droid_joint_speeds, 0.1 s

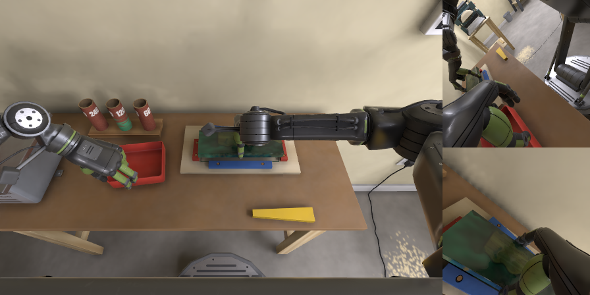R joints 73 28 -99 106 32 -76 90, 485 -56 850, 0 0 -100, 100 1 0, 85, tips 14 -1 125, 23 99 126, 6 97 125, -10 43 56, -22 42 51. L joints 83 77 -105 112 119 -59 -80, 333 271 889, 1 0 -100, 18 98 0, 54, tips 15 -12 124, 23 -82 125, 6 -81 125, -10 -40 66, -22 -39 60. Torso joints 439. Base. Head 0 56. Camera 94 1 1396, 56 0 -83, 0 -100 0

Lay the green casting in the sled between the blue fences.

[-0.03, -0.21, -0.12, -0.17, -0.14, -0.26, 0.01, 0.27, 0.000, 0.000, 0.000, 0.000, 0.000, 0.000, 0.000, 0.000, 0.000, 0.000, 0.000, 0.000, 0.000, 0.000, 0.000, 0.00, 0.00, 0.00, 0.00, 0.00, 0.00, 0.00, 0.43, 0.000, 0.000, 0.000, 0.000, 0.000, 0.000, 0.000, 0.000, 0.000, 0.000, 0.000, 0.000, 0.000, 0.000, 0.000, 0.000, 0.000, 0.000, 0.00, 0.00, 0.00]
